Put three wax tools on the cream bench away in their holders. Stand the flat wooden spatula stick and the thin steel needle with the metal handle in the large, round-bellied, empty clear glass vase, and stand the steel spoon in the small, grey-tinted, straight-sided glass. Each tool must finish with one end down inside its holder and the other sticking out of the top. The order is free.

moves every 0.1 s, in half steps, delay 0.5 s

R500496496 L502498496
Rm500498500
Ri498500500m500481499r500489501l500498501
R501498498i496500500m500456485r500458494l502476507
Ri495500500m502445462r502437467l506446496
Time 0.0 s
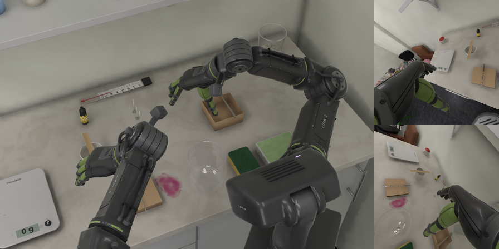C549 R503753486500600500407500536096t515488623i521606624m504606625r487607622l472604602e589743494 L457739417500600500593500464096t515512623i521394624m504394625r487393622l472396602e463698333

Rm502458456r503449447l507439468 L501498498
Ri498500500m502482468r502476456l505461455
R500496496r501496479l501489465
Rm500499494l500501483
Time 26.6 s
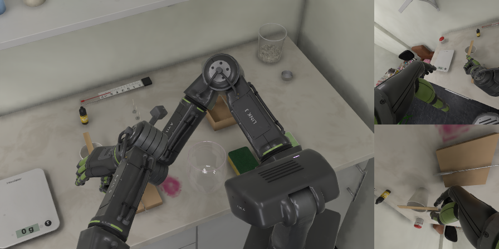C549 R437795466412509547504599488005t515532625i515562626m507544575r490541566l479539559e521722483 L457739417500600500593500464096t515512623i521394624m504394625r487393622l472396602e463698333

Rt500503499i501496499m500500499
Rt501506497i501491497m500500497r500500498l500500498
Rt501507497i502489496r500500497l501500497
Rt501509497m500500497
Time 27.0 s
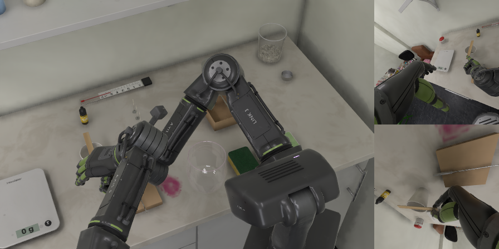C549 R437795466412509547504599488000t515538625i517554626m507544575r490541566l479539559e521722483 L457739417500600500593500464096t515512623i521394624m504394625r487393622l472396602e463698333

Rt501510497m500500497r500500497l501501497
Rm500500497r500500497
Rm500500497l500500498
Rm500500497r500500497l500500498
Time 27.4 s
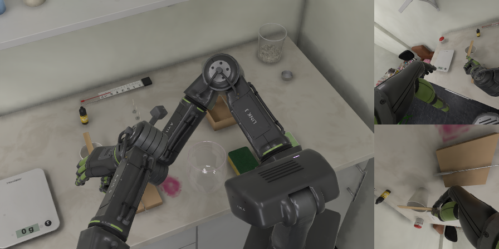C549 R437795466412509547504599488000t515539624i517552626m507544573r490541565l478539558e521722483 L457739417500600500593500464096t515512623i521394624m504394625r487393622l472396602e463698333

hold
Rm500500497r500501497l500501498
hold
Rm500500497r500501498l500501498
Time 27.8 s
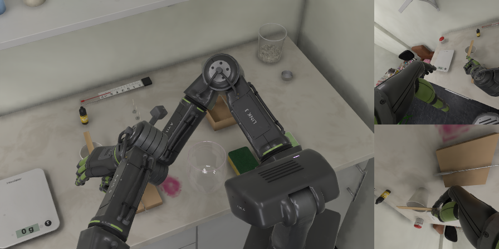C549 R437795466412509547504599488000t515539624i517552625m507544570r490541561l479540555e521722483 L457739417500600500593500464096t515512623i521394624m504394625r487393622l472396602e463698333

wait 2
R501490498m500501499r500501499l500501499
R503482499
R505472498498500499500
R509464500
R511458501496500498500
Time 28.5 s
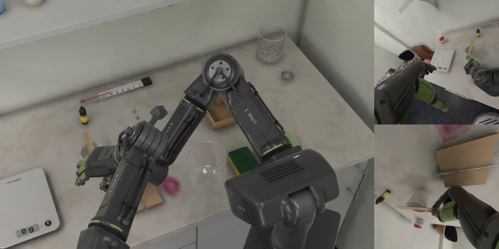C549 R437795466412509547504599488000t515539624i517552626m507544564r490541557l478541551e521722483 L457739417500600500593500464096t515512623i521394624m504394625r487393622l472396602e463698333

R514456502495500497500
R515454505493500497500e539478507
R519456507493502497500e540482508
R523456506489502495500
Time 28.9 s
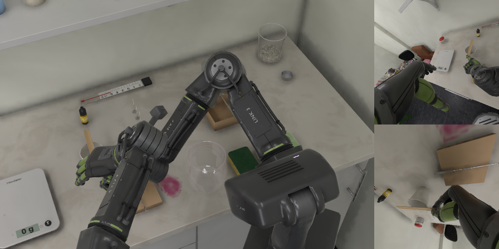C549 R438791466412510547504599487000t515539624i517552626m507545563r490542556l478542551e524718483 L457739417500600500593500464096t515512623i521394624m504394625r487393622l472396602e463698333

R528456506487502494500
R533456509485504495500
R538460509481504493500t502509497r499501500
R539460511479504493500
